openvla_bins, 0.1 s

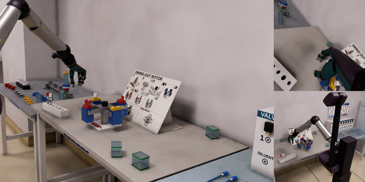R -353 -40 1854, -2 97 23, 54 -18 82, 36, tips 15 21 124, 24 73 125, 7 72 125, -10 41 66, -21 39 59. Base. Camera 589, 3 -97 -23

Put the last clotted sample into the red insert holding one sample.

111 126 135 127 122 126 95 128 128 128 128 128 128 128 128 128 128 128 128 128 128 128 128 128 128
